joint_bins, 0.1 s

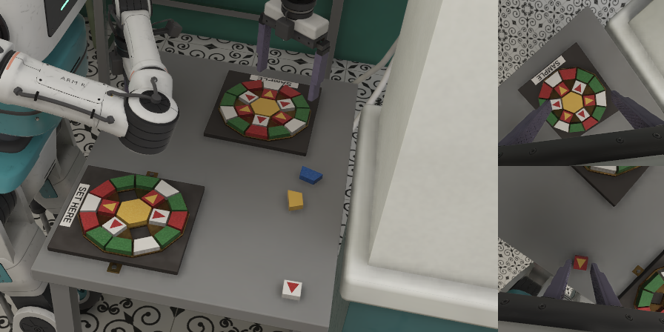R joints 74 -1 -92 115 -104 96 85, 237 62 888, 0 -1 -100, 50 -86 0, 41. L joints 98 35 -103 84 98 -83 -73, 529 201 949, 0 1 -100, 87 -50 0, 128. Torso joints 383. Base. Camera 617 -1110 1896, -8 73 -68, 98 18 8

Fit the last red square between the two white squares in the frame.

128 128 128 128 128 128 128 82 128 128 128 128 128 128 128 255 128 128 128 128
